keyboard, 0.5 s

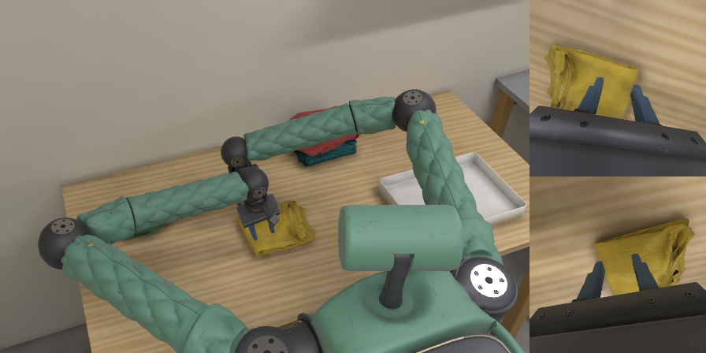R -62 1297 1271, 13 99 4, 93 -13 35, 44. L -14 1298 1144, 13 99 5, -93 14 -35, 44. Base. Camera 1389, 0 68 73, 100 1 0

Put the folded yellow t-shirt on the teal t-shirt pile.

R> a14 f16 s4 i1 l2 L> a13 f15 s5 i1 l2 B 0 0 0.1
